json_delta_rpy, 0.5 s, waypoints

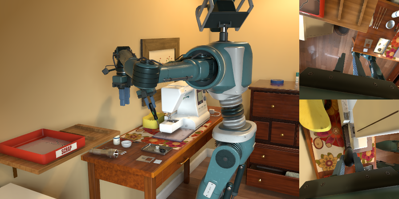R 513 -192 948, -27 -18 -95, -95 -9 29, 25. L 358 328 1095, 1 0 -100, 1 -100 0, 24. Base. Camera -365 1397 1382, 48 -85 -21, -87 -49 -2

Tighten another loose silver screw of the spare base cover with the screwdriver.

{"right": {"position": {"x": -2.0, "y": 0.0, "z": -1.8}, "rotation": {"roll": -9.3, "pitch": -17.6, "yaw": -58.9}, "grip": 0.00}, "left": {"position": {"x": 0.4, "y": -0.4, "z": 0.5}, "grip": 0.23}, "base": {"forward": 0.2, "left": 0.1, "turn_left": 0.0}}
